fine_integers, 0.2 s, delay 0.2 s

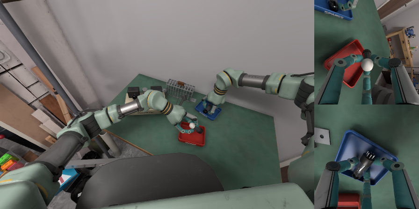R 514 -373 22, 0 0 -100, -78 -63 0, 35, tips 0 -30 147, 23 13 146, -17 11 147. L 373 -210 92, -31 -77 -56, -21 -51 83, 22, tips 0 20 147, 16 -9 146, -17 -10 147. Base. Head -6 50. Camera 95 -3 609, 64 -7 -77, -11 -99 0
51371,-37347,2158,-28312,13526,-44,3541,0,-2989,14711,2293,1349,14619,-1745,1097,14710,37321,-20992,9151,21275,-4142,-2170,2248,0,1963,14674,1561,-919,14608,-1747,-969,14706,0,0,0,-1080,8742

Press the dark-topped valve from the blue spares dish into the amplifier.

51529,-37464,2059,-28313,13517,-3,556,0,-1477,14095,756,421,13904,-192,47,13813,37304,-21381,8971,21120,-4123,-2224,745,0,949,14262,455,-313,14021,-438,-69,13999,-8,5,-1,-1085,8737
